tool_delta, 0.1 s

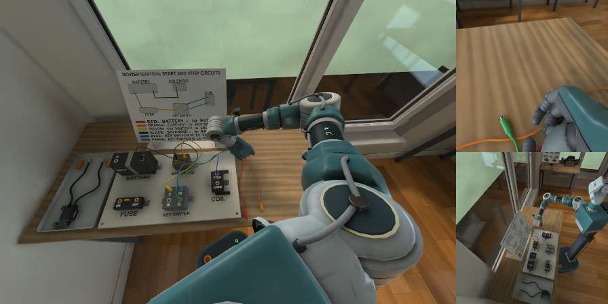R 76 601 401, 13 88 45, 79 18 -58, 9, tips 17 30 107, 18 64 108, 6 44 74, -10 40 66, -22 39 60. Base. Head -29 57. Camera 645, 0 84 54, 100 0 0

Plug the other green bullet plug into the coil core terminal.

R505501506499500503501t499500500i500500500m500500500r500500500l500500500 B500500500 E501500
